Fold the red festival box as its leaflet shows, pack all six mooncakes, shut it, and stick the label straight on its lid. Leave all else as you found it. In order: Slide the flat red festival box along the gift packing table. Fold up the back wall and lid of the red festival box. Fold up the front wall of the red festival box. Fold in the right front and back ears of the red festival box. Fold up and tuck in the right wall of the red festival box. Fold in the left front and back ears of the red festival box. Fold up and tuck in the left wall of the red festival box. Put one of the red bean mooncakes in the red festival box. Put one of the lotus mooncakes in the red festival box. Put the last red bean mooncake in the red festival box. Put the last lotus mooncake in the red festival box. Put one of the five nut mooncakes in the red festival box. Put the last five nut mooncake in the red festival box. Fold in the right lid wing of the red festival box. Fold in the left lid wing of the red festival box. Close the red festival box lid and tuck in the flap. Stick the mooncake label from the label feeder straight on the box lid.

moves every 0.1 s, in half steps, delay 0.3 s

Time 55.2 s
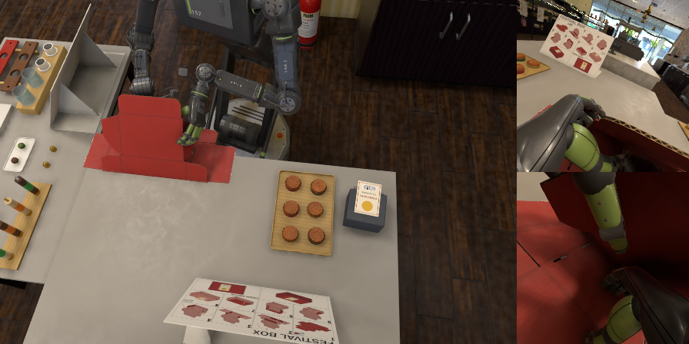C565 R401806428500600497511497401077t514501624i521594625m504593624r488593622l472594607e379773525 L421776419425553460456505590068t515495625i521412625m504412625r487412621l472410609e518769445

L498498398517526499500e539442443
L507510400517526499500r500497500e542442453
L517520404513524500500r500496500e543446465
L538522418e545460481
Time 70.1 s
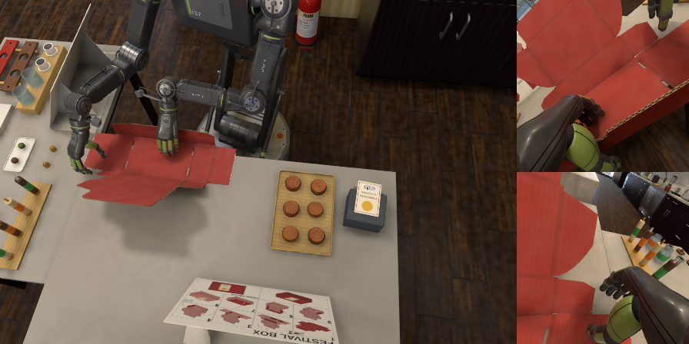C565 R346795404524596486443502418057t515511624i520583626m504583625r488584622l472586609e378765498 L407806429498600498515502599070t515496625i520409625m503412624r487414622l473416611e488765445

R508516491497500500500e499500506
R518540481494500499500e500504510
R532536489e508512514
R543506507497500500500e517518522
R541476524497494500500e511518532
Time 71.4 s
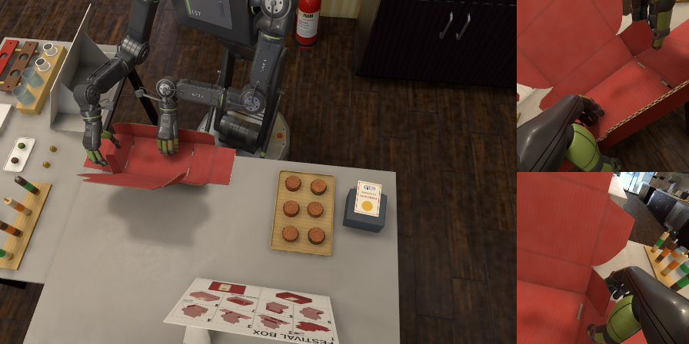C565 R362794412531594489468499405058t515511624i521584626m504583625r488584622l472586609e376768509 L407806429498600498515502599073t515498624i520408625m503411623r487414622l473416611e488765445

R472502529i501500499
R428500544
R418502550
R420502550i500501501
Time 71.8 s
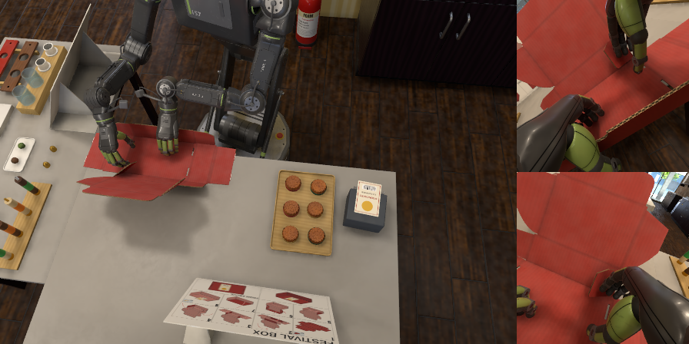C565 R374796412533594494482500402057t515511624i521582626m504583625r488584622l472586609e379770510 L407806429498600498515502599073t515498624i520409625m503411623r487414622l473415611e488765445

R425500550
R442498556e481494542
R467498565
R497502565
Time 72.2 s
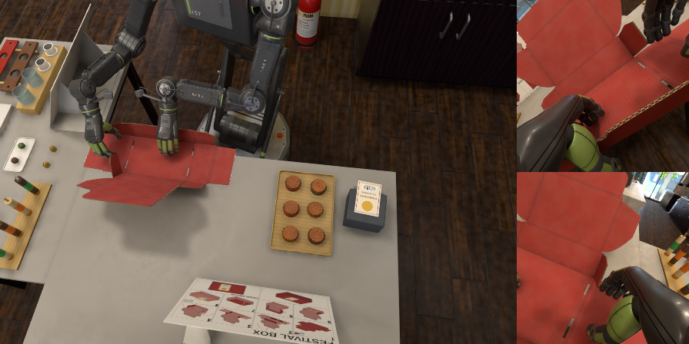C565 R358796423533594494482500402057t515511624i521582625m504583625r488584622l472586609e371768518 L407806429498600498515502599073t515498624i520409625m503411624r487414622l473415611e488765445

R523504553
R541506527
R544506499
R534502472
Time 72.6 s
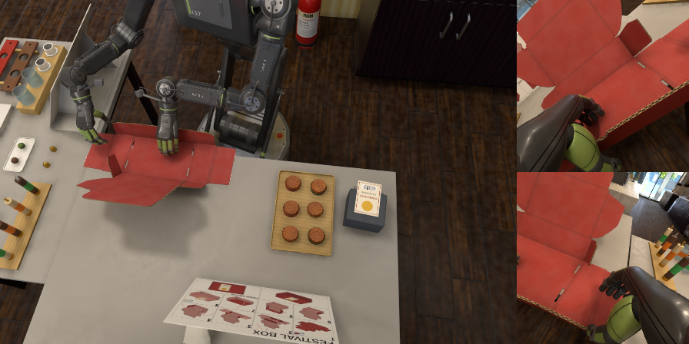C565 R351796439533594493482499402057t515511624i521583626m504583625r488584622l472586609e370768532 L407806429498600498515502599073t515498624i520408625m503411624r487414622l473415611e488765445

R511496452
R501492439
R505490434
R518492438
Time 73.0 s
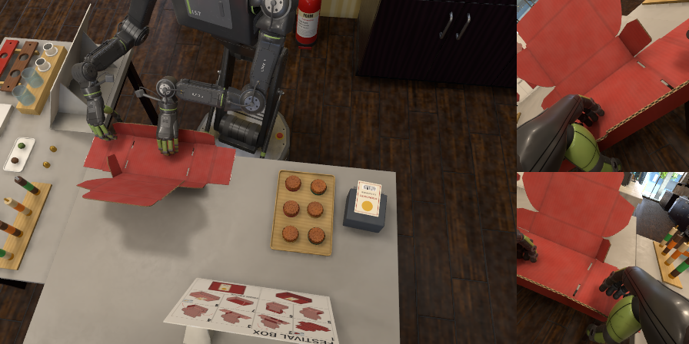C565 R359796439533594494482500402057t515511624i521583626m504583625r488584622l472586609e373769533 L407806429498600498515502599073t515498624i520408625m503411624r487414622l473415611e488765445

R536498448t501502500
R549502458t501503500
R559506465t501504500
R563506474
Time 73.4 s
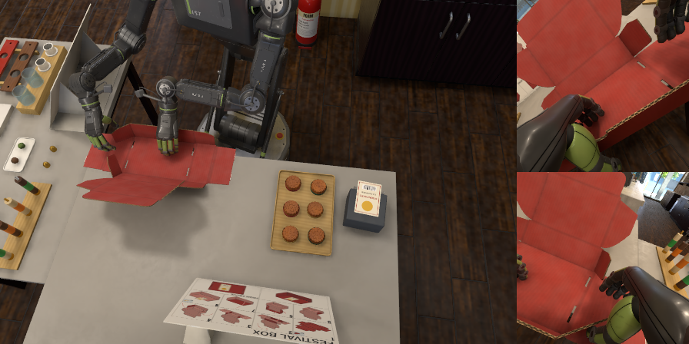C565 R360795426534594494482500402060t514508624i521583626m504583625r488584622l472586609e372769521 L407806429498600498515502599073t515498624i520409625m503411624r487414622l473415611e488765445

R567506479t502503500
R526506491i498502499
R458502504e487494502
R408500515t501499500
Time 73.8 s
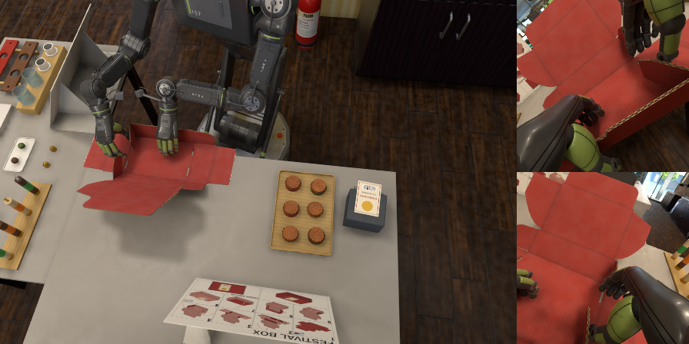C565 R372795419533594494482500402055t514511624i522582626m503582625r488584622l472586609e377770516 L407806429498600498515503599073t515498624i520409625m503411624r487414622l473415611e488765445

R392506517
R419506509t500498500i499504500
R462500503i500501500 L506532501
Ri500500501
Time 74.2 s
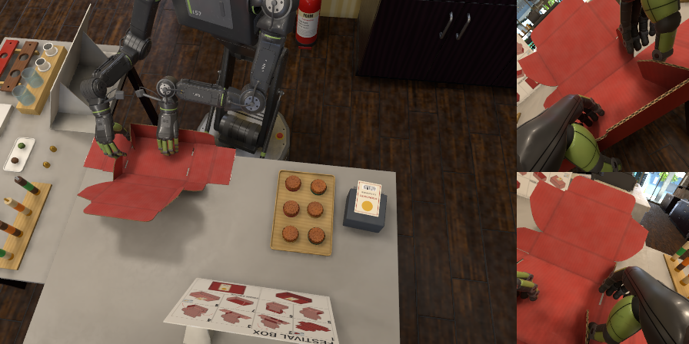C565 R368794420533594493482499402054t516513624i521581625m504583625r488584622l472586609e376770516 L407806429498600498515503599074t515498624i520408625m503411623r487414622l473415611e488765445

L507530502
Ri501499500
hold
hold
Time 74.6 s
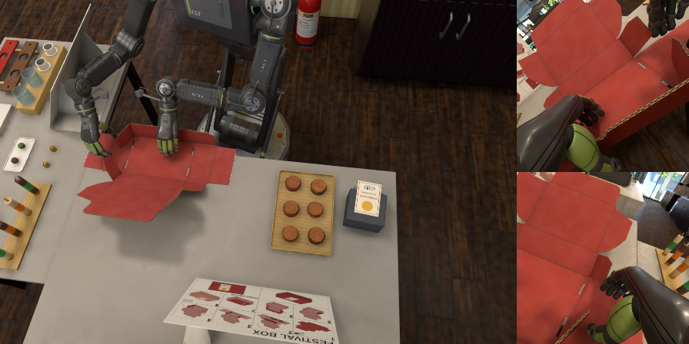C565 R357795422534594494482500402057t516511624i520584625m504583625r488584622l472586609e371767516 L407806429498600497515503599073t515498624i520409625m503411624r487414622l473415611e488765445

R499502496
hold
R499502496
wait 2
Re506502495
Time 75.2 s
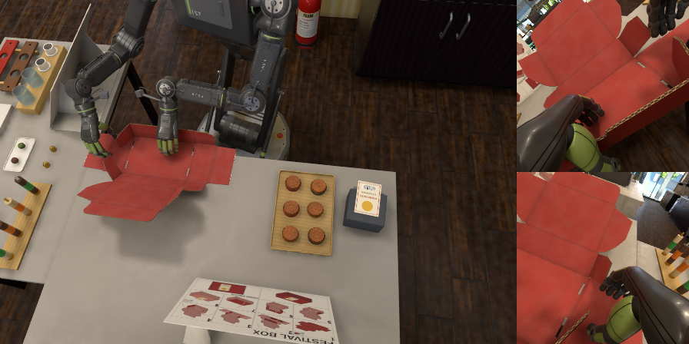C565 R357795422533594494482500402057t516511624i521583625m504583625r488584622l472586609e371767516 L407806429498600497515503599073t515498624i520408625m503411624r487414622l473415611e488765445

Re525512483
R499500498e542518473
Re550518467
Re552514463
Re551510461
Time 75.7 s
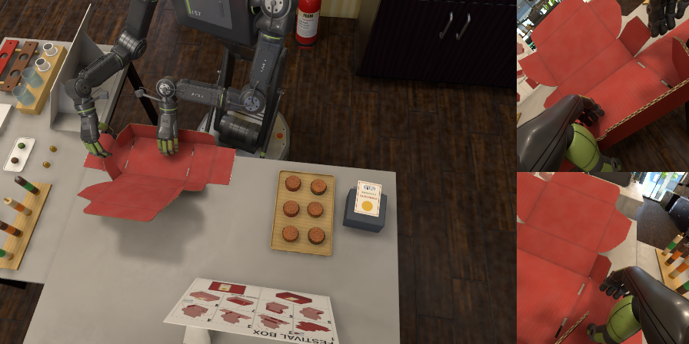C565 R357795422534594494482500402057t516511624i521583625m504583625r488584622l472586609e373768515 L407806429498600497515503599073t515498624i520408625m503411624r487414622l473415611e488765445

R499502498e537504469
Re516500485
hold
hold
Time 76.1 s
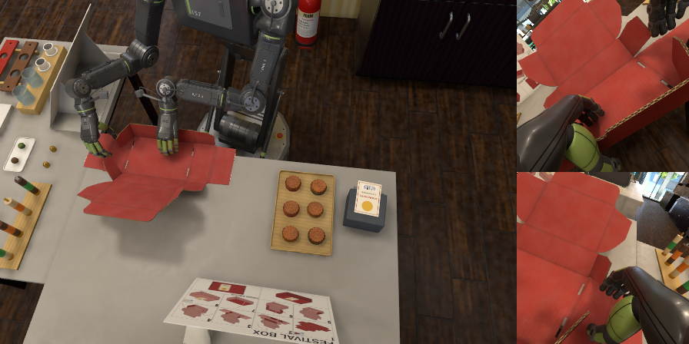C565 R357795422534594493482500402057t516511624i521583625m504583625r488584622l472586609e384771507 L407806429498600497515503599073t515498624i520408625m503411624r487414622l473415611e488765445

R498500504498500501500
R496502541483506508500e504522575
R496506584468510514500e513534643
R500508603462510516500e541530657
R501508600461510517500e555514649
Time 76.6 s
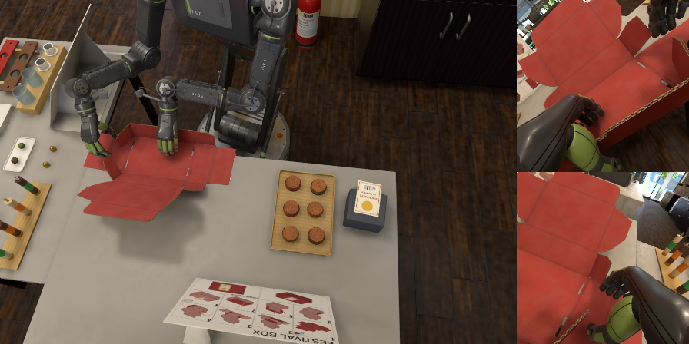C565 R357795422533594493482499402057t516511624i521583625m504583625r488584622l472586609e387772506 L407806429498600497515503599073t515498624i520408625m503411624r487414622l473415611e488765445

R501514584459510519500e558498639
R503522570459510521500e551486627
R506530551459508521500e543480600
R508536537461506522500e540482570
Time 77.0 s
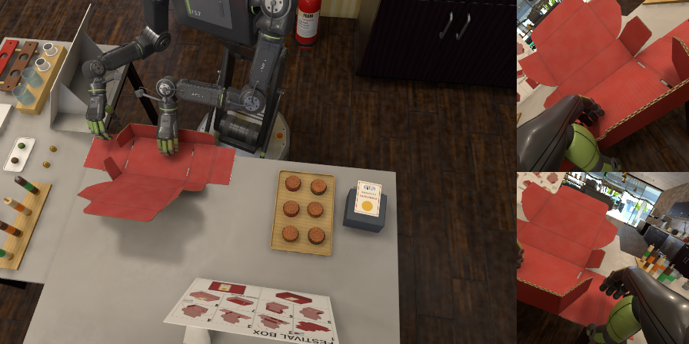C565 R356796440521592467477472407057t516511624i521583625m504583625r488584622l472586609e394777536 L407806429498600497515503599074t515498624i520408625m503411623r487414622l473415611e488765445

R507542525464506522500e544492535
R508544517469508521500e562506493
R507546512469506521500
R508554504464504522500
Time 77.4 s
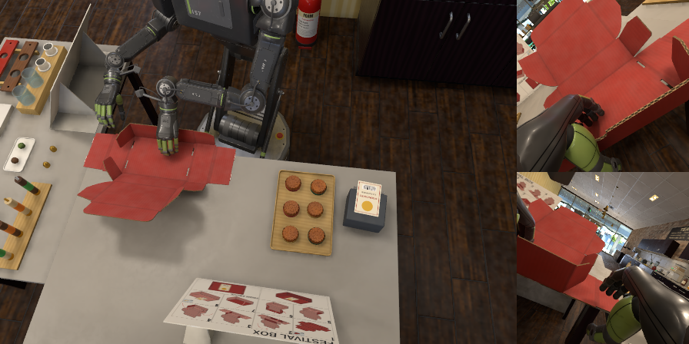C565 R357801452504580440480442421057t516511624i521583625m504583625r488584622l472586609e404774557 L407806429498600497515503599074t515498624i520408625m503411623r487414622l473415611e488765445

R509568498460504520500e528520421
R504572485464504515500e486516422
R497566472470502510500e457514420
R495544456482500506500
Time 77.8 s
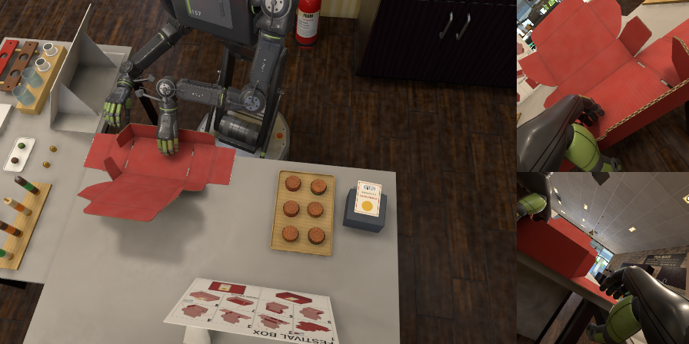C565 R358811455490561422487421440057t516511624i521583625m504583625r488584622l472586609e418776550 L407806429498600497515503599074t515498624i520408625m503411623r487414622l473415611e488765445

R492518450
R493492458502500499500
R493474470503498498500 L506530501
R495456481509494488500
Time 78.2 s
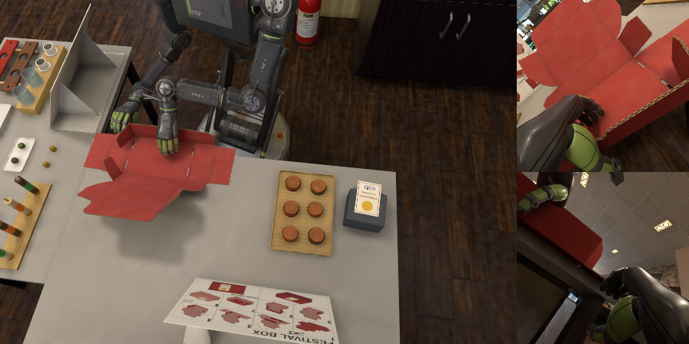C565 R358822449484540410493408460057t516511624i521583625m504583625r488584622l472586609e412779533 L407806429498600497515503599074t515498624i520408625m503411623r487414622l473415611e488765445

R499442486515488481500
R506438488525484473500
R511442484533482470500
R515448481537484472500i500504500 Lt500498500
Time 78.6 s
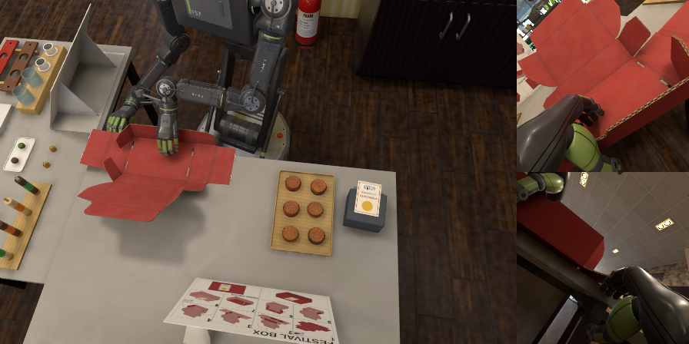C565 R356818443487543411491410458056t516511624i521583625m504581625r488584622l472586609e412779532 L407806429498600497515503599074t515498624i520407625m503410623r487414622l473415611e488765445

R516452475539484473500i500505500 Lt500497500i501502501m501502502
R517460472539486475500e373460551
R514466472537486479500e371454525 L506532501t500499500
R512468473535486483500e395458497
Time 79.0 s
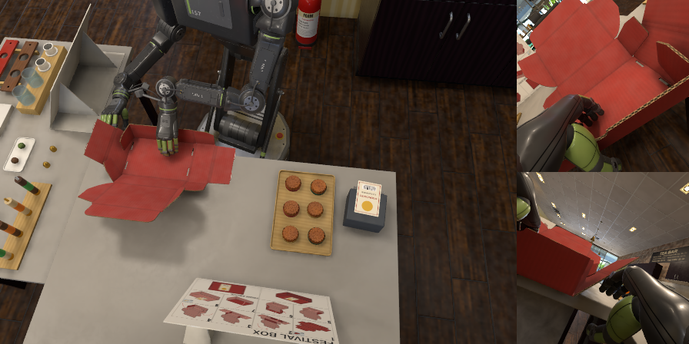C565 R359806441508563422481425437056t516511624i521581625m504583625r488584622l472586609e404777547 L407806429499600497515503599075t515498624i520407625m503409623r487414622l473415611e487765445

R507460472536484485500e409464473 Lt499501500i501501500
R502452473538482487500
R495444476537480489500
R491440479534478492500i501501501
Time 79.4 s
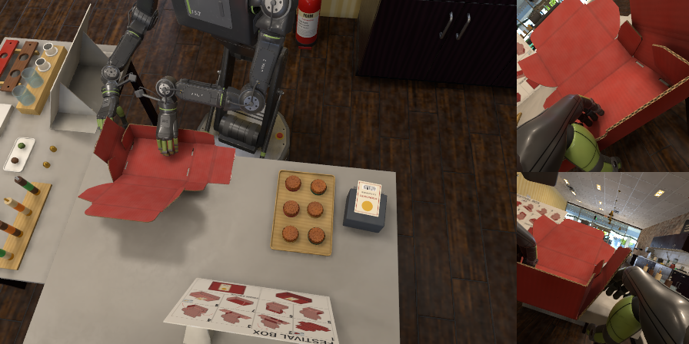C565 R363799436526579444479448417058t516511624i521584625m504583625r488584622l472586609e378768553 L407806429498600497515503599073t516496624i520407625m503410624r487414622l473415610e487765445

R489438478532478493500i501500501
R491446482528482497500
R497470490514490499500
R499490496504496499500
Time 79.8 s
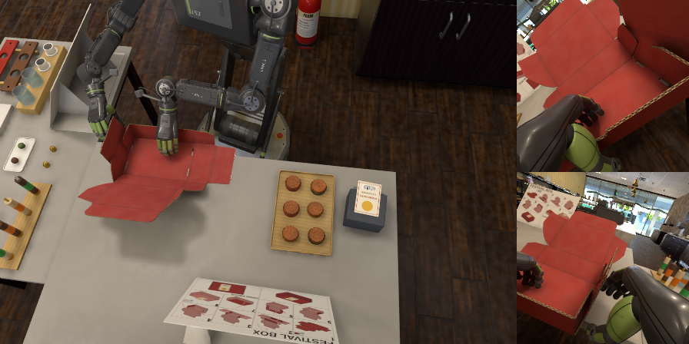C565 R363788433539588471489473404058t516511624i521584625m504583625r488584622l472586609e362761542 L407806429498600497515503599074t515498624i520407625m503410623r487414622l473415610e487765445

R500500497i501500499
Lt500501500
L510528503510508497500
Ri500499500 L517522502510522497500
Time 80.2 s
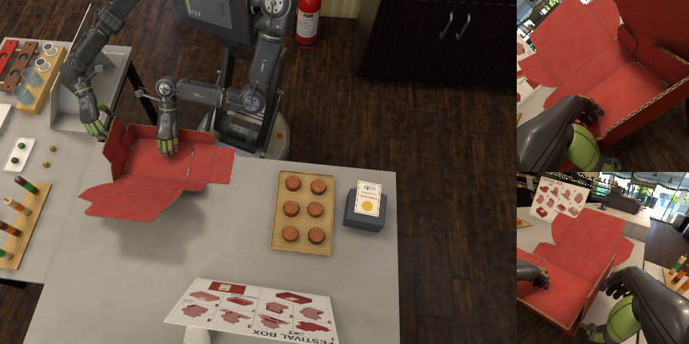C565 R362781432542590486497486401057t515511624i521584626m504583625r488584622l472586609e355755534 L407806429498600497515503599074t515498624i520407625m503410623r487414622l473415610e487765445

L522520503510534497500m501501502
L524520502512538499500t500498501
L525522503510538497500
L525524503509538498500t500497500i501503501l500497499
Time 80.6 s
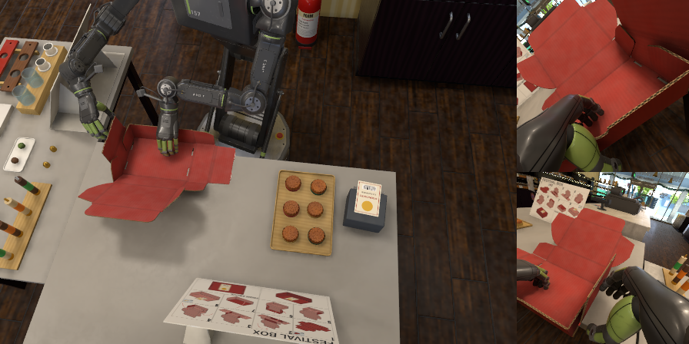C565 R361781432542590486497486401057t515511624i521583625m504583625r488584622l472586609e355756534 L407806429499600497521503598076t515499624i520406625m503410623r487414622l473415610e490765444

Ri500501500 L524528502509538498500t500494500i500505501m501502502
L524530502510538497500t499494500i500506501
L524530502509538496500t499494500i500507501m501502502r500501500l499498499
L524532502509538496500i501508501m500503502l499499499
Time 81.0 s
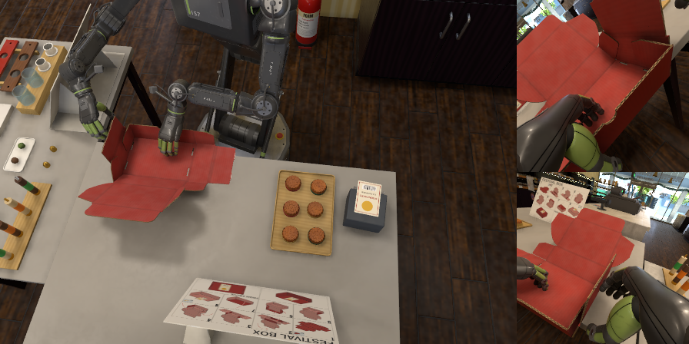C565 R361781431542590486497486401057t515511624i521582625m504583625r488584622l472586609e355756534 L410806428497600498547503588074t516497625i521405625m503411623r487414622l473415610e500764438

L524532499511538494500r500502500l499499499
L524532499511538494500r500503500l499499498
L524534502510532493500t500501500
L521532504510518493500t499502500
